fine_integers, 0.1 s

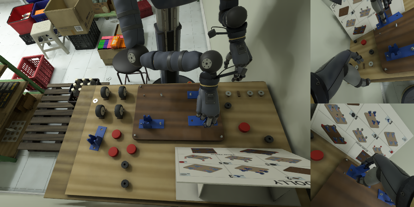R 581 -42 965, 0 -1 -100, 96 -29 0, 34, tips 14 24 126, 22 73 127, 3 73 129, -9 33 67, -19 34 61. L 408 140 972, -2 1 -100, -100 -2 2, 63, tips 15 -8 124, 21 -85 125, 4 -86 125, -9 -33 67, -20 -34 61. Camera 801 -253 1548, -51 4 -86, 25 96 -11
58093,-4233,96524,25152,18732,-82,3356,1418,2409,12620,2159,7263,12747,303,7267,12869,-868,3326,6708,-1945,3429,6076,40817,14000,97211,22355,-21935,-364,6278,1528,-793,12438,2105,-8550,12537,407,-8593,12532,-883,-3307,6719,-1955,-3414,6112

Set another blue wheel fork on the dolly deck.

58070,-3363,94018,25260,18631,-55,1886,1719,6533,11101,2016,5323,12270,391,5446,12282,-885,3325,6723,-1878,3442,6058,40799,13944,97252,22364,-21927,-358,6289,1533,-728,12477,2095,-8597,12520,411,-8576,12530,-902,-3304,6738,-1881,-3428,6089
